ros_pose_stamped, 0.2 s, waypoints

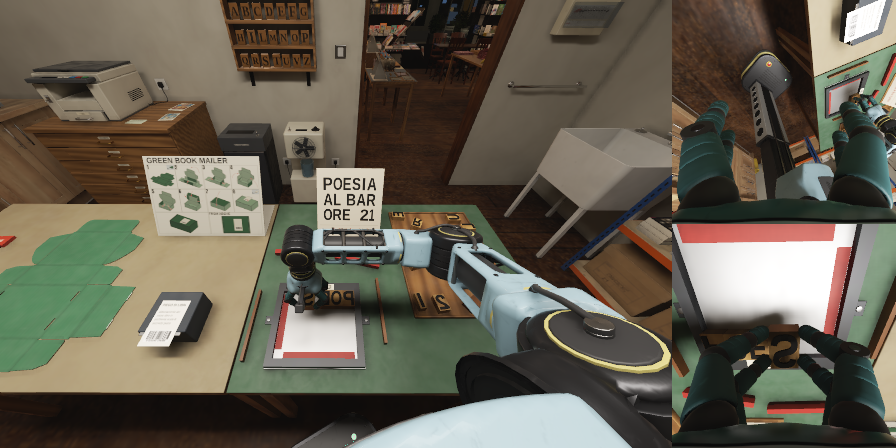R 424 -89 81, -1 0 -100, 42 91 0, 29, tips 19 -23 130, 19 23 131, -19 23 131, -19 -22 131. L 245 434 349, 0 -39 -92, 72 -64 27, 112, tips 19 66 131, 19 -66 131, -19 -66 131, -19 66 131. Base. Camera 126 -33 654, 65 -30 -70, -42 -91 0
right_pose: {position: {x: 0.4240, y: -0.0889, z: 0.0814}, orientation: {x: -0.218, y: -0.976, z: 0.001, w: 0.004}}
right_gripper: {position: 0.0289}
right_thumb: {thumb_x: 0.0186, thumb_y: -0.0226, thumb_z: 0.1304}
right_index: {index_x: 0.0186, index_y: 0.0225, index_z: 0.1308}
right_middle: {middle_x: -0.0186, middle_y: 0.0228, middle_z: 0.1306}
right_ring: {ring_x: -0.0186, ring_y: -0.0222, ring_z: 0.1308}
left_pose: {position: {x: 0.2448, y: 0.4335, z: 0.3492}, orientation: {x: 0.902, y: 0.382, z: -0.078, w: 0.183}}
left_gripper: {position: 0.1117}
left_thumb: {thumb_x: 0.0186, thumb_y: 0.0661, thumb_z: 0.1310}
left_index: {index_x: 0.0186, index_y: -0.0661, index_z: 0.1310}
left_middle: {middle_x: -0.0186, middle_y: -0.0661, middle_z: 0.1310}
left_ring: {ring_x: -0.0186, ring_y: 0.0661, ring_z: 0.1310}
base: {forward: 0.0000, left: 0.0000, turn_left: 0.000}

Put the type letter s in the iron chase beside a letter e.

right_pose: {position: {x: 0.4494, y: -0.0882, z: 0.0528}, orientation: {x: -0.219, y: -0.976, z: -0.001, w: 0.000}}
right_gripper: {position: 0.0140}
right_thumb: {thumb_x: 0.0186, thumb_y: -0.0144, thumb_z: 0.1280}
right_index: {index_x: 0.0186, index_y: 0.0084, index_z: 0.1262}
right_middle: {middle_x: -0.0186, middle_y: 0.0087, middle_z: 0.1261}
right_ring: {ring_x: -0.0186, ring_y: -0.0080, ring_z: 0.1261}
left_pose: {position: {x: 0.2451, y: 0.4335, z: 0.3491}, orientation: {x: 0.904, y: 0.378, z: -0.079, w: 0.184}}
base: {forward: 0.0001, left: -0.0001, turn_left: 0.000}
